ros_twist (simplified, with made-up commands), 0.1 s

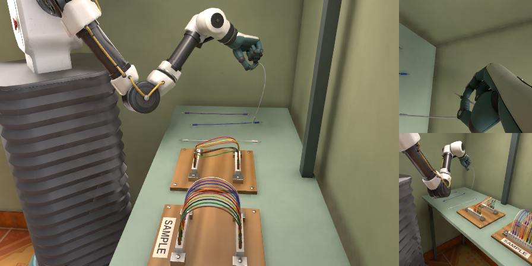R 543 -360 218, 26 -49 -83, 94 33 10, 0, tips 18 38 105, 19 52 108, 7 45 62, -10 43 56, -22 42 51. Base. Camera -227 -1154 513, 51 74 -44, 82 -57 -1

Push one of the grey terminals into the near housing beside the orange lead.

twist: {linear: {x: -0.076, y: -0.198, z: 0.002}, angular: {x: -0.59, y: -0.03, z: -0.44}}
gripper: {position: 0.000}
thumb: {thumb_x: 0.000, thumb_y: 0.000, thumb_z: 0.000}
index: {index_x: 0.000, index_y: 0.000, index_z: 0.000}
middle: {middle_x: 0.000, middle_y: 0.000, middle_z: 0.000}
ring: {ring_x: 0.000, ring_y: 0.000, ring_z: 0.000}
little: {little_x: 0.000, little_y: 0.000, little_z: 0.000}
cmd_vel: {linear: {x: 0.000, y: 0.000}, angular: {z: 0.00}}
